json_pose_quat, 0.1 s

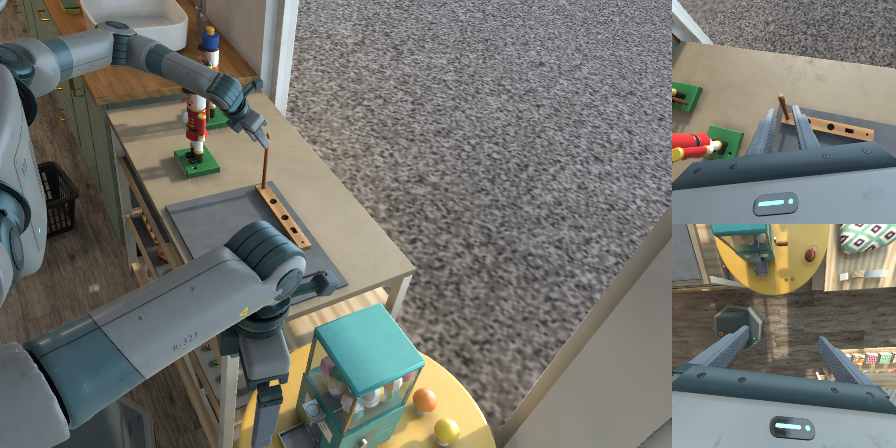R 408 -496 482, 0 0 -100, 0 -100 0, 128. L 665 433 228, 49 30 -82, 53 -85 0, 32. Base. Camera 284 -872 1168, 35 66 -67, 93 -33 16
{"right": {"position": [0.408, -0.496, 0.482], "rotation": [0.001, -1.000, 0.000, 0.001], "gripper": 0.128}, "left": {"position": [0.665, 0.433, 0.228], "rotation": [0.083, -0.918, -0.260, -0.288], "gripper": 0.032}, "base": [0.000, 0.000, 0.000]}

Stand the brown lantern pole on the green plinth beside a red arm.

{"right": {"rotation": [0.001, -1.000, 0.000, 0.000]}, "left": {"position": [0.672, 0.437, 0.216]}}
